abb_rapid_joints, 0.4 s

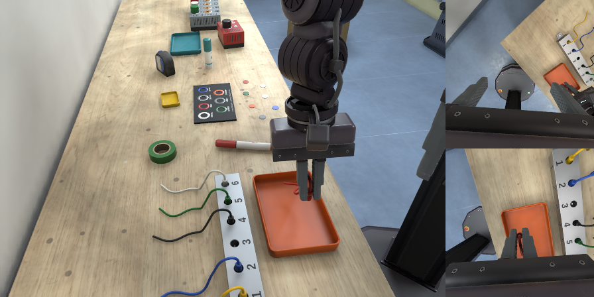R joints -45 134 29 124 -43 10 120, 420 -211 114, 8 16 -98, 60 -79 -8, 9. L joints 127 1 -111 72 -84 41 156, 512 -18 314, 0 0 -100, 0 -100 0, 110. Torso joints 768. Camera 777 -76 512, -58 -50 -64, -62 78 -4
T_ROB_R: MoveAbsJ [-45.4,134.0,28.9,123.9,-42.7,10.2,120.4], vmax, fine, tool0;
T_ROB_R: g_MoveTo 8.7;
T_ROB_L: MoveAbsJ [126.5,0.5,-111.0,71.5,-83.9,40.7,156.3], vmax, fine, tool0;
T_ROB_L: g_MoveTo 110.0;
Set_torso [767.8];

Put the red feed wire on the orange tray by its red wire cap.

T_ROB_R: MoveAbsJ [-52.7,136.4,29.0,122.5,-38.7,4.9,120.9], vmax, fine, tool0;
T_ROB_R: g_MoveTo 0.2;
T_ROB_L: MoveAbsJ [126.5,0.5,-111.1,71.4,-83.8,40.7,156.1], vmax, fine, tool0;
